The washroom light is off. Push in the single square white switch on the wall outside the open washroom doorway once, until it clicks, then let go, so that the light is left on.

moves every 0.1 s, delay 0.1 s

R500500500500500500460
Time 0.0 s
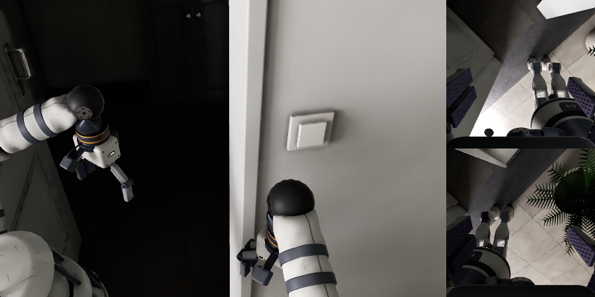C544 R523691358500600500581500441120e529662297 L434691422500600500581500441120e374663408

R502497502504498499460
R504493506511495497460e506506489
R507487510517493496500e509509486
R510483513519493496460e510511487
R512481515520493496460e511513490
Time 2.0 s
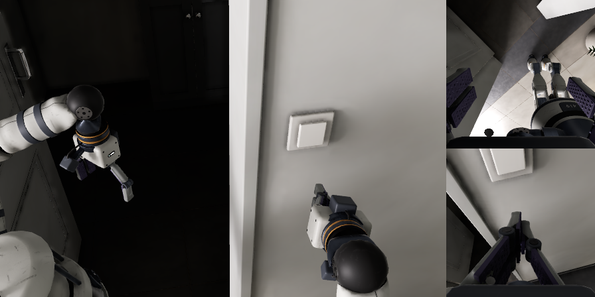C544 R543658382498541591599513496000e543684285 L434691422500600500581500441120e374663408

R511479514520493495500
R511480514520493496500
R510482512519492496500
R508485510519492496500
R505489507515494497500
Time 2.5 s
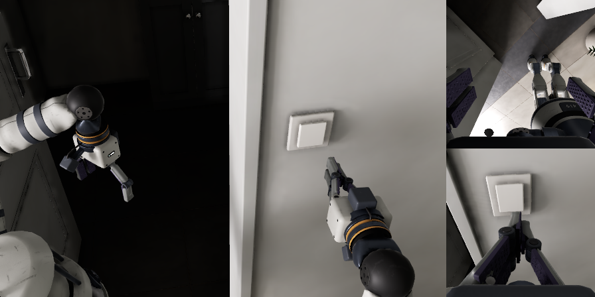C544 R548648389488510599599503512000e546690286 L434691422500600500581500441120e374663408

hold
hold
R499501500501500500500
hold
hold
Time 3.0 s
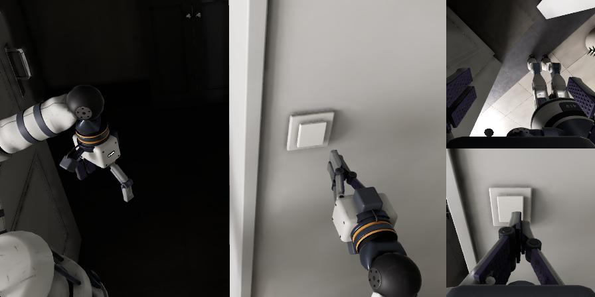C544 R549646390484500599599500516000e547694287 L434691422500600500581500441120e374663408

R491499515
R482499528
R480500535
R485500530
R492500522
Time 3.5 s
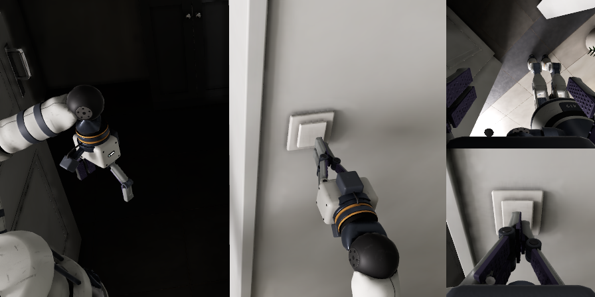C544 R543646402484500599599500516000e547690294 L434691422500600500581500441120e374663408

R495500515
R498500511
R499499508
R500499505
hold
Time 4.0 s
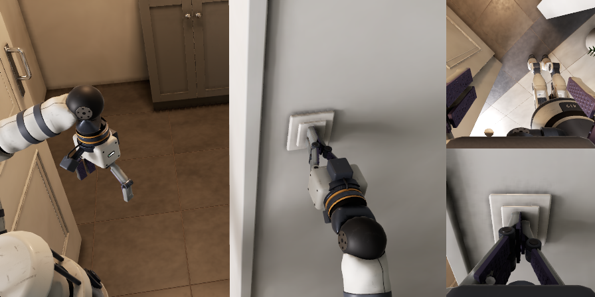C544 R541646406484500599599500516000e546689298 L434691421500600500581500441120e374663408

hold
R501500490500500500530
R504500478500500500540
R506500464500500500540
R507500457500500500540
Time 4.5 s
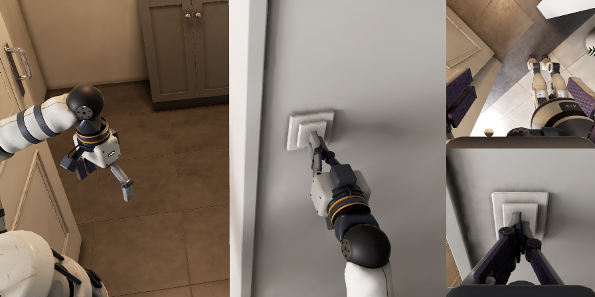C544 R542646401484500599599500516000e546689294 L434691422500600500581500441120e374663408

R507500455500500500540
R507500457499499500540e500513472
R506500462499499500540e500512479
R505500470499499500540
R503500482500499500540
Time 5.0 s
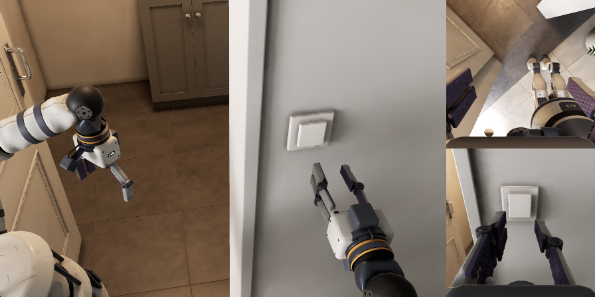C544 R546646379485500599599500515040e546696278 L434691422500600500581500441120e374663408

R501501493500500500540
R500501500500500500540
R500500501500500500540
R500500500500500500539
hold
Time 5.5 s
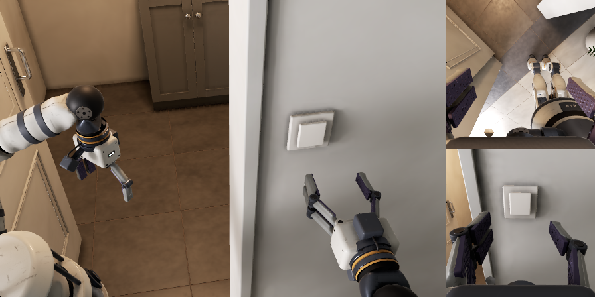C544 R546646378484499599599500516084e546697277 L434691422500600500581500441120e374663408

hold
hold
hold
hold
hold
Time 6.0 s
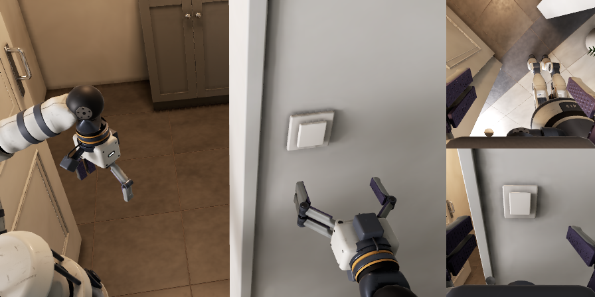C544 R546646377485500599599500515120e546697277 L434691422500600500581500441120e374663408

hold
hold
hold
hold
hold
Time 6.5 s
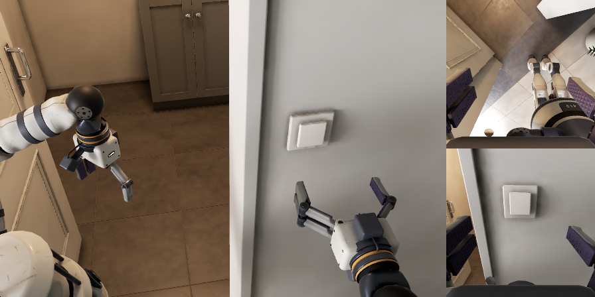C544 R546646377485500599599500515120e546697277 L434691422500600500581500441120e374663408

done
